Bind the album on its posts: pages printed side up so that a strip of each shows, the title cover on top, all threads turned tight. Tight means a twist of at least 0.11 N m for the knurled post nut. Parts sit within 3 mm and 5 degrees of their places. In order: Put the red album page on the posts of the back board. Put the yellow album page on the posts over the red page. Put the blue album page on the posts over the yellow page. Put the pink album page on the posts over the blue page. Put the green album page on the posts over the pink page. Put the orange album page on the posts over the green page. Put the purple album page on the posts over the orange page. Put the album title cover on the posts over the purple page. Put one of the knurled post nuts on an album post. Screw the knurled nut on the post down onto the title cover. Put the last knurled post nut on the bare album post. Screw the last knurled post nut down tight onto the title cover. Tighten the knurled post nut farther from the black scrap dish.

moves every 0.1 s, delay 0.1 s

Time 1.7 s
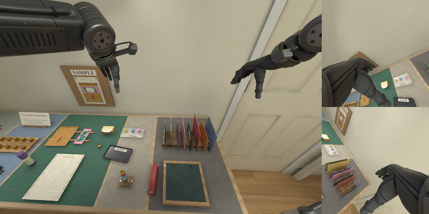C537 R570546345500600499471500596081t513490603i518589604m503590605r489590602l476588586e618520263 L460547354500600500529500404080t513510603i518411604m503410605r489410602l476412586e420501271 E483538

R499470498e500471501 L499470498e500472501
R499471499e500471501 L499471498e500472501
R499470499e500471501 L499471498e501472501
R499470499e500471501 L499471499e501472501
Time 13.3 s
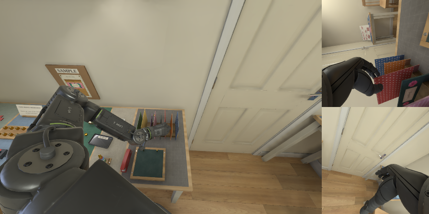C546 R632545255500600500554500584081t513490603i518589604m503590605r489590602l476588586e601518164 L504646358518556581402513513019t512477604i520445606m505445605r491466556l482467550e420570330 E533546

Lt500496500i500506500m500505500
L499500500t500496500i500506500m500505500
Lt500496500i500506500m500505500
Lt500496500i500506499m500506499
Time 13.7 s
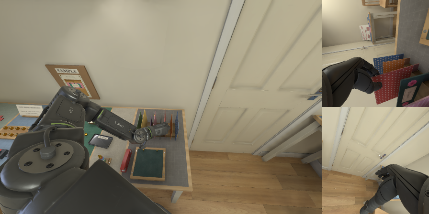C546 R632545255500600500554500584081t513490603i518589604m503590605r489590602l476588586e601518164 L504647359518556581402513513007t513471604i520452606m505451606r491466556l482467550e421570330 E533546

Lt500496500m500505499
L499497499m500504500
L498485499t502484493i498508496m499506496r500500499l500500499
L497473496t505468482i495516492m499514491r500500497l501500498
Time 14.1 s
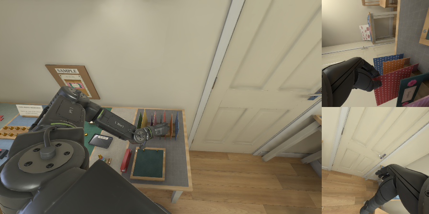C546 R632545255500600500554500584081t513490603i518589604m503590605r489590602l476588586e601518164 L504647359518556581402513513000t513469605i520456605m505457605r491466556l482467550e421570330 E533546

L496467482t507459469i493522487m498519485
L495468464t507461471l501500498e484486493
L495473444i492523487m499520486r500500498l501500498
L494477430501501500500t507462473r500500498
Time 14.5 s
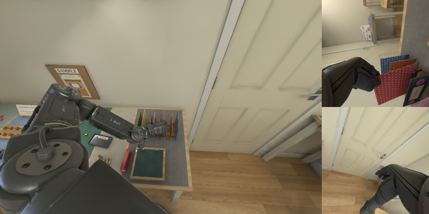C546 R632545255500600500554500584081t513490603i518589604m503590605r489590602l476588586e601518164 L503639355518557580402513513000t513465603i520457605m505457604r492466553l483467548e416566328 E533546

L492482421503502502500r500500498l500500498
L489485419506505505500
L483494431512511510500t506462472r500500498l500500498e490516487
L479502448518516515500e485512485
